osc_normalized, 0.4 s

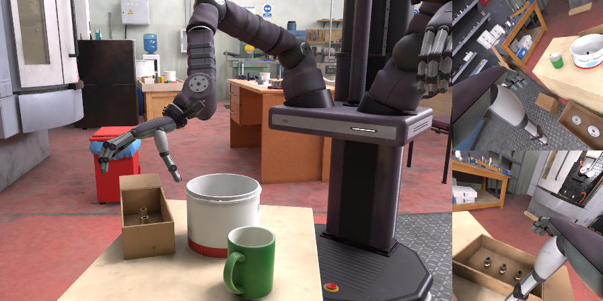R 771 -165 123, 36 12 -93, 79 -57 23, 114, tips 15 -39 128, 21 124 131, 4 123 131, -13 125 127, -30 125 109. L 499 350 334, 0 0 -100, -100 0 0, 114, tips 15 24 137, 21 -109 141, 4 -109 140, -13 -110 136, -28 -111 118. Camera 1304 519 389, -75 -62 -24, -64 77 0

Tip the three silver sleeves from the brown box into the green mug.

[0.035, 0.053, -0.208, 0.000, 0.000, 0.000, -1.00, 0.000, 0.000, 0.000, 0.000, 0.000, 0.000, 0.000, 0.000, 0.000, 0.000, 0.000, 0.000, 0.000, 0.000, 0.000, 0.000, 0.000, 0.000, 0.000, 0.000, 0.000, -1.00, 0.000, 0.000, 0.000, 0.000, 0.000, 0.000, 0.000, 0.000, 0.000, 0.000, 0.000, 0.000, 0.000, 0.000, 0.000]
